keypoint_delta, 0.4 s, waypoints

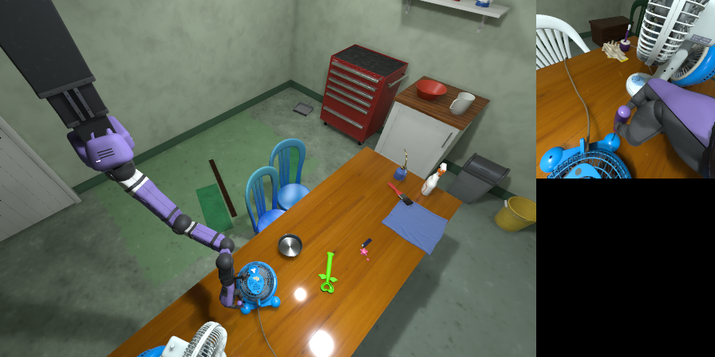R -140 1276 326, 44 90 -4, -41 16 -90, 1, tips 16 31 121, 16 63 122, 7 32 70, -8 28 64, -17 31 56. Base. Camera 2238, 0 76 65, 100 0 0

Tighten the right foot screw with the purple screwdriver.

R507507517485506471481504484t505537480i508460481m500499500r500500499l500500501
